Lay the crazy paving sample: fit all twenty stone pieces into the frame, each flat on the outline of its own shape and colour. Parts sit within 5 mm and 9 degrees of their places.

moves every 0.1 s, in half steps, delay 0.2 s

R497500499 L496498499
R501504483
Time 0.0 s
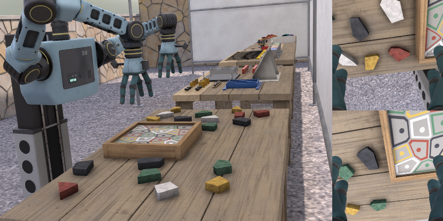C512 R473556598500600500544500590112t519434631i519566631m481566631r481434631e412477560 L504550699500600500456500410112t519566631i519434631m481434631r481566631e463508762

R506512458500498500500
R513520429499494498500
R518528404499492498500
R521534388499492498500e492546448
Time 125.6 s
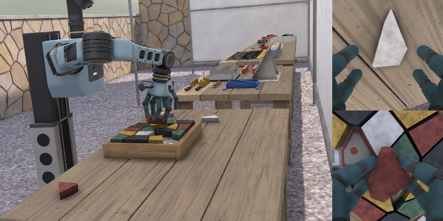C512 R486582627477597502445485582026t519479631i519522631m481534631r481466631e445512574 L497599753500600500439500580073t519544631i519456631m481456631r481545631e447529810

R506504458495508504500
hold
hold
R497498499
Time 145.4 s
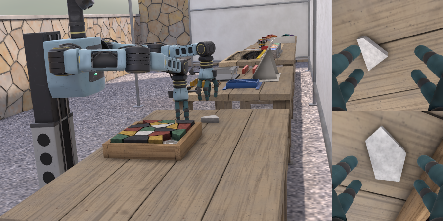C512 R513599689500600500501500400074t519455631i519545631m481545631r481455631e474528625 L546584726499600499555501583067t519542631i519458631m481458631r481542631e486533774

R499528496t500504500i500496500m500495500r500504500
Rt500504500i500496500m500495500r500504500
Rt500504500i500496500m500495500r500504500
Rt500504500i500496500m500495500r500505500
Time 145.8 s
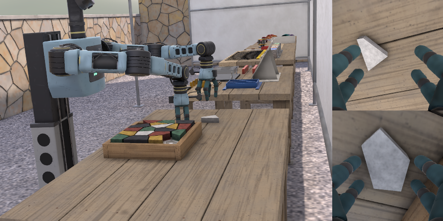C512 R513605689500600500502500400064t519460631i519540631m481539631r481459631e473531626 L546584726499600499555501583067t519542631i519458631m481458631r481542631e486533774

Rt500505500i500495500m500495500r500505500
Rt500505500i500495500m500495500r500505500
Rt500505500i500495500m500495500r500505500
Rt500500499i500495500m500495500r500505500
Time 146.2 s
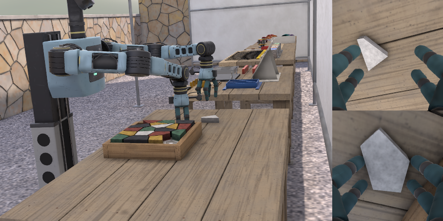C512 R513605689500600500502500400054t519465631i519536631m481534631r481464631e473531626 L546584726499600499555501583067t519542631i519458631m481458631r481542631e486533774

Rt500499500i500500499m500495500r500505500
Rm500495500r500505500
Rm500495500r500506500
Rm500495500r500506500
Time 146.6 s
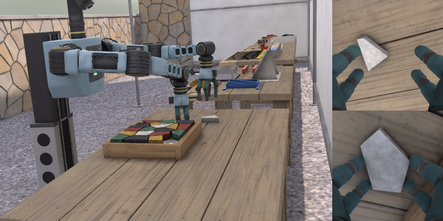C512 R513605689500600500502500400054t519465631i519535631m481528631r481470631e473531626 L546584726499600499555501583067t519542631i519458631m481458631r481542631e486533774

Rt500503499i500496500m500496499r500504499 L497502497
Rt500506499i500491500m500491498r500509498 L501518483502500499500
Rt500507499i500489499m500489497r500511497 L504536465
Rm500489497 L508550451
R497496499 L508554447
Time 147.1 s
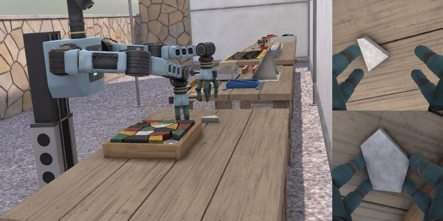C512 R513605689500600500502500400051t519466631i519533631m481527631r481471631e473531626 L546587724499600500555500583067t519542631i519458631m481458631r481542631e487534772

R497476499 L508556447
R497452499 L507554449
R495420491500498500500 L503538463
R493398479500494500500
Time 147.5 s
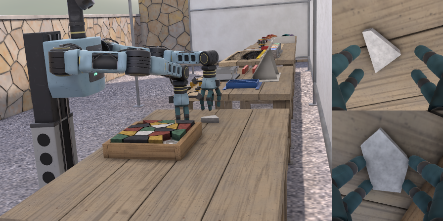C512 R513602689500600500502500400051t519466631i519533631m481527631r481472631e473529625 L548596715499600500555500583067t519542631i519458631m481458631r481542631e489538764

R491398452501482502500e494444447
R488414424501468504500
R484444398502454508500 L497498499501498497500
R481470382501446510500
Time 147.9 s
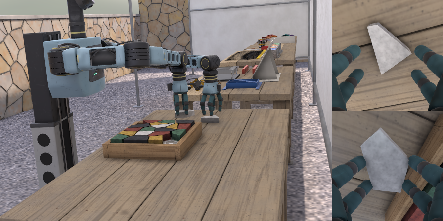C512 R512587683499600500510500401051t519466631i519533631m481527631r481472631e473521617 L548599713499600500555500583067t519542631i519458631m481458631r481542631e489539761

R481488374501442510500
R480496372503442510500
R480498372503440510500
R480500372505440509500
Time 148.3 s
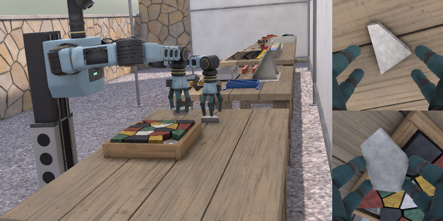C512 R509583663494600501541503409051t519466631i519533631m481527631r481472631e467519601 L549599713500600501555499584067t519542631i519458631m481458631r481542631e489539762

R481500374505440509500
R481500374505442509500
R480500372506442511500
R480500372507442510500
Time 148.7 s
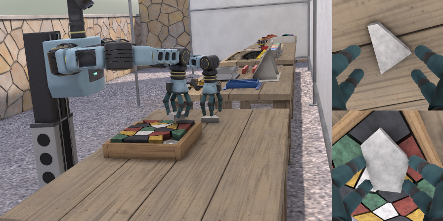C512 R506583642490599501569508428051t519466631i519533631m481527631r481472631e459520586 L548599712500600501555499584067t519542631i519458631m481458631r481542631e489539762

R480500372507440510500e445498446
R481500374509440508500
R482500378509440508500
R482500384509444508500
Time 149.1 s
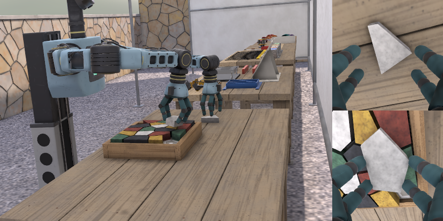C512 R503584620484599501588515456051t519466631i519533631m481527631r481472631e449521576 L548599712500600501555499584067t519542631i519458631m481458631r481542631e489539762

R483502402507456508500
R486504425504470505500
R492502454503484503500
hold
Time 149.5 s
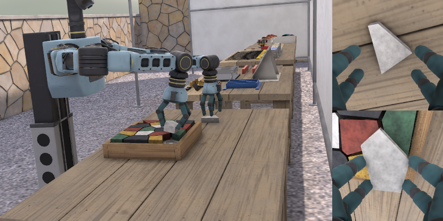C512 R501584603480598501596520482051t519466631i519533631m481527631r481472631e442522571 L548599712500600501555499584067t519542631i519458631m481458631r481542631e489539762

hold
hold
hold
hold
hold
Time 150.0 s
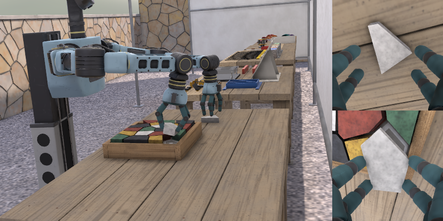C512 R500584600479598501597521485051t519466631i519533631m481527631r481472631e441522570 L548599712500600501555499584067t519542631i519458631m481458631r481542631e489539762

R497498505 L497498503
hold
hold
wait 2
R498508501t500505499m500491498r500509498 L499524503498502501500t500495500i500505500m500504500r500495500
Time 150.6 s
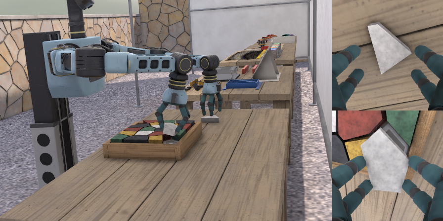C512 R500585601479598501597521485051t519466631i519533631m481527631r481472631e441522571 L548599713500600501555499584067t519542631i519458631m481458631r481542631e489539762

R499518503500498500500i500492499m500492499r500508499 L499544503
R499530503t500504500i500493499m500493499r500507499 L499546503t500495500r500495500
R499534503 L499530503t500495500i500505500m500504500r500495500
R499532503i500494499 Lt500495500i500505500m500505500r500495500
R497526503t500504499 L497504503t500495500i500505500r500495500
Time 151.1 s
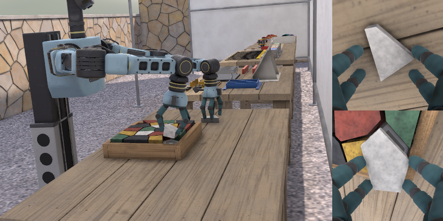C512 R500588601479598501597521486051t519466631i519533631m481527631r481471631e442524571 L549605713500600500555500583058t519537631i519462631m481461631r481537631e489542761

R496516501 Lt500495500i500505500m500505500r500495500
R498506501t500503499m500494498 Lt500495500i500505500m500505500r500495500
Lt500495500i500505500m500505500r500495500
Lt500495500i500505500m500505500r500495500
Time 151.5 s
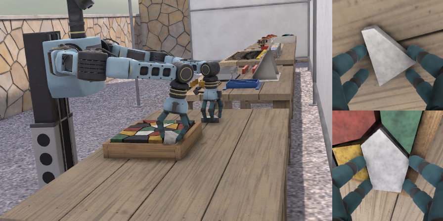C512 R500593601479598501597521486051t519466631i519534631m481527631r481471631e442525571 L549606713500600500555500583047t519531631i519468631m481466631r481532631e489542761

Lt500501500i500500499m500506500r500495500
Li500499500m500506500r500495500
R497498503t500502500i500497500m500497500r500503500 Lt500502500m500506500r500495500
R494498502t500500501i500499500m500500501r500501500 Lm500506500r500495500
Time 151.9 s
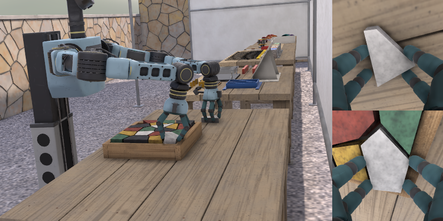C512 R500593601479598501597521486052t519466631i519534631m481528631r481471631e442525571 L549606713500600500555500583042t519528631i519470631m481472632r481527631e489542761

Rt500498500i500502500m500502500r500498500 Lm500506500r500495500
R492498502t500496500i500504500m500504500r500496500 Lt500498500i500502500m500503499r500498500
R501486502t500488500i500512500m500516500r500485500 Lt500495499i500508499m500507498r500493498
R515464501t500488500i500513500m500519500r500482500
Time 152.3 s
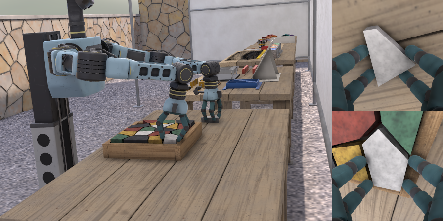C512 R500593601479598501597521486053t519465631i519534631m481529631r481471632e442525571 L549606713500600500555500583044t519530631i519469631m481477632r481523631e489542761

R526452502497512499500 Lt500494499i500508499m500508498r500492498
R531456505494528496500m500509499r500491499 Lm500508498r500493498
R527468504490550495500t500498500
R527476504487566494500
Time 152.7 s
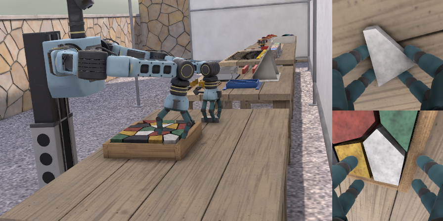C512 R503588601480598501596520483077t519453631i519546631m481546632r481454632e444523572 L549606713500600500555500583040t519528631i519471631m481477631r481522631e489542761

R526480502485576492500e516488512 L498486501
R526480502485580492500e514482512 L498466501
R527480504487580492500e514486512 L496434499e506470506
R527480504489582491500e514490512 L488406495500502500500e504460513
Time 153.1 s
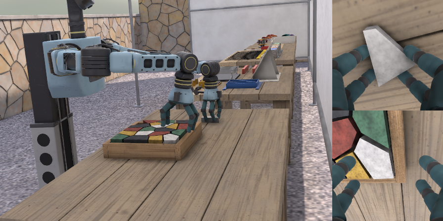C512 R508584601483599501583515447080t519452631i519547631m481548631r481452631e446521574 L549605713500600500555500583040t519527631i519471631m481477631r481522631e489541761

R527480504489582491500 L470392484499512498500i500508498m500509497
R526482502489582491500 L442402468497528497500i500509498m500510497r500492498
R527482504491582492500 L414426454496544495500t499494499i500510498m500511497r500491498
R528482503493582492500 L394456444496554495500r500490497
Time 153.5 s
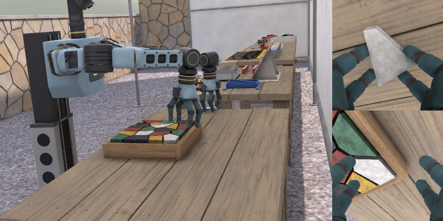C512 R513581602488599501550507414080t519452631i519548631m481548631r481452631e447519575 L546591711501600500558500581040t519527631i519471631m481478631r481522631e489535765

R528482503493582492500 L384480439496560495500
R528482503493582492500 L380494433496562495500t500493498
R527482504493582492500 L380498433496564493500
R526484502495582491500 L379500432496564493500e501506496
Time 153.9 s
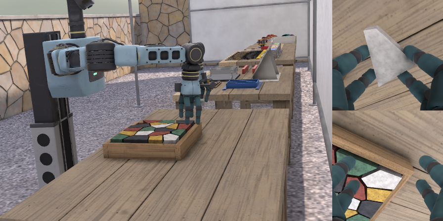C512 R518578602493600501505501400080t519452631i519548631m481548631r481452631e450518577 L529583702504600497580498560040t519527631i519472631m481478631r481521631e488535770

R527484504497576490500 L377500432496566493500e504506486
R528484503498566492500 L377500432498564492500e509504474
R524486503498548494500 L377500432498564492500e510506467
R513490502499528496500 L377500432499564490500
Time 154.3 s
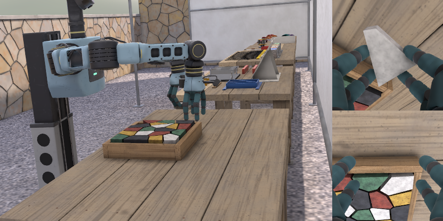C512 R523575603498600500459499409080t519452631i519548631m481548631r481452631e452517579 L510583691508599493596494527039t519527631i519472631m481478631r481521631e488536768

L378500434499564490500
L378500434498564488500
L381498435500564487500
L385500436500562487500
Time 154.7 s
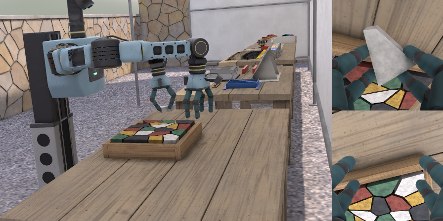C512 R526574603500600500445500417080t519452631i519548631m481548631r481452631e453517580 L490584679511599489599488491039t519527631i519471631m481478631r481521631e490537759

L400500444501554489500
L419504457500540494500
L445504473501524496500
L471502488499512498500
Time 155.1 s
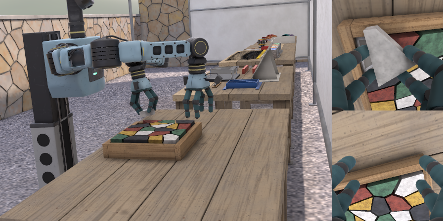C512 R526574603500600500445500417080t519452631i519548631m481548631r481452631e453517580 L472584669514598486589481459039t519527631i519471631m481478631r481521631e492537746

hold
L496498501
hold
hold
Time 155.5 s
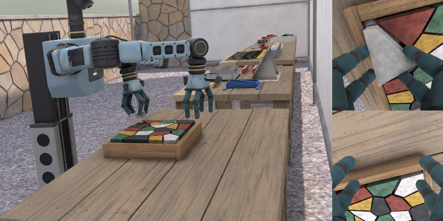C512 R526574603500600500445500417080t519452631i519548631m481548631r481452631e453517580 L467584666514598484585480452039t519527631i519471631m481478631r481521631e492537743

L497504503497494499500t499495499m500509498r500492498
L493514504495490497500i500508498m500508498r500493498
L494528506t499496499i500507498m500507498r500494498
L495538504r500495498
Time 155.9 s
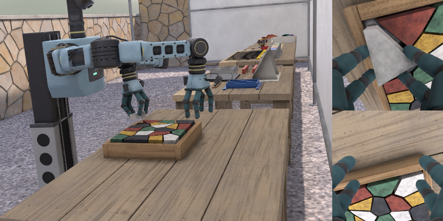C512 R526574603500600500445500417080t519452631i519548631m481548631r481452631e452517580 L466585666515598484586479454039t519527631i519471631m481477631r481521631e492538743

L499536503t500497500i500506499m500506499r500495499
L499530503r500496499
Li500505499
L499508503
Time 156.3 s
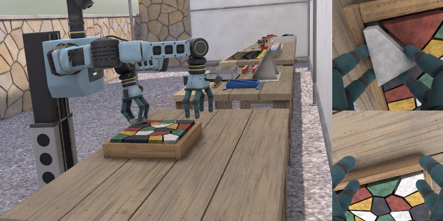C512 R526574603500600500445500417080t519452631i519548631m481548631r481452631e452517580 L466591666516597483587478456040t519528631i519471631m481477632r481522631e491541744

hold
Lm500505498
hold
hold
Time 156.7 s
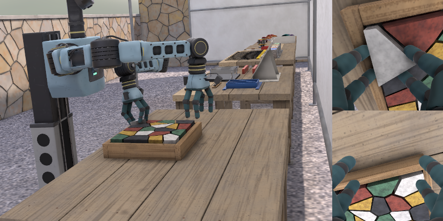C512 R526574603500600500445500417080t519452631i519548631m481548631r481452631e452517580 L466593666516597483587478456040t519528631i519471631m481477632r481522631e491541744

L498498501t500498500i500502500m500503500r500498500
L500498500t500501500i500501500m500500501r500501500
L501498497t500502500i500498500m500498500r500502500
L503494501t500504500i500496500m500496500r500504500
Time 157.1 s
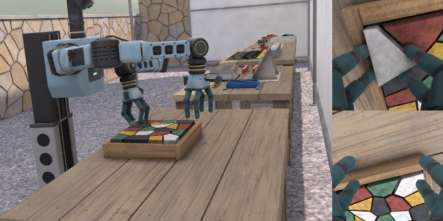C512 R526574603500600500445500417080t519452631i519548631m481548631r481452631e453517580 L466593666516597483587478456041t519528631i519471631m481477632r481522631e491541744

L506480513t500510500i500489500m500485499r500514500
L512466532t500521500i500478500m500475499r500525500
L527460557501498502500t500530500i500469500m500466500r500534500
L543460581504496505500t500525500i500472500m500470500r500531500
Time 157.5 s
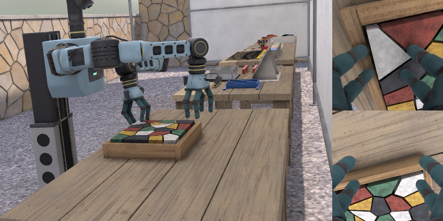C512 R526574602500600500445500417080t519452631i519548631m481548631r481452631e453517580 L468590667516597483587478456061t519538632i519462632m481465632r481534632e491540746

L555466598506494506500i500482499m500479499r500522499
L558468608507492508500t500508499r500512499
L556472610509492510500
L555472613509492510500
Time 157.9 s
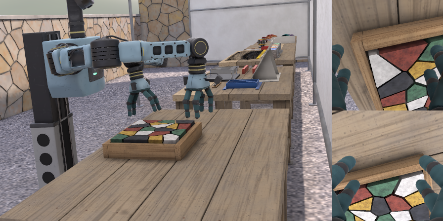C512 R526574603500600500445500417080t519452631i519548631m481548631r481452631e453517580 L476584682513598485589482458112t519564632i519435631m481436631r481564631e490536763

L555474613509492510500
L552474616509490510500
L550476616512490511500
L546476618512490511500
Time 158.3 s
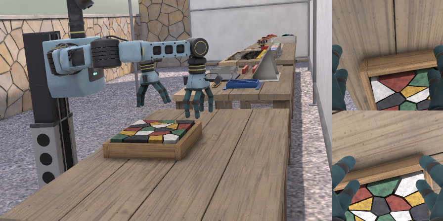C512 R526574603500600500445500417080t519452631i519548631m481548631r481452631e452517580 L485579700508599490592489462112t519566631i519435631m481434631r481566631e482532782

L542478612511492509500
L537478608511492509500
L529482591511492507500
L523486572508494506500
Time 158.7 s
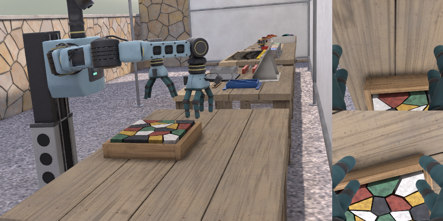C512 R526574603500600500445500417080t519452631i519548631m481548631r481452631e453517580 L493576720503600496594496466112t519566631i519434631m481434631r481566631e471529795

L515492546
hold
hold
hold
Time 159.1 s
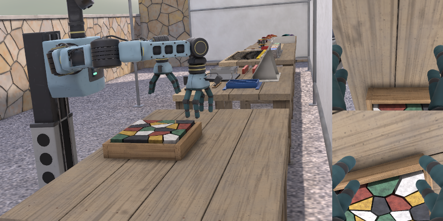C512 R526574603500600500445500417080t519452631i519548631m481548631r481452631e453517580 L496574729500600499595499468112t519566631i519434631m481434631r481566631e466527800

L498498501
hold
hold
hold
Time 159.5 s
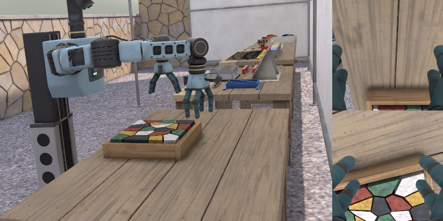C512 R526574603500600500445500417080t519452631i519548631m481548631r481452631e453517580 L496574729500600500595500468112t519566631i519434631m481434631r481566631e466527800

hold
hold
hold
hold
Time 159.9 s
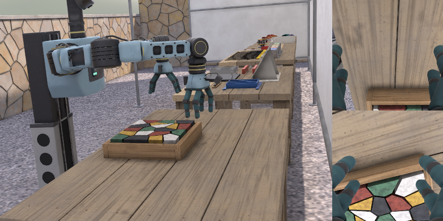C512 R526574603500600500445500417080t519452631i519548631m481548631r481452631e453517580 L496574729500600500595500468112t519566631i519434631m481434631r481566631e466527800

done
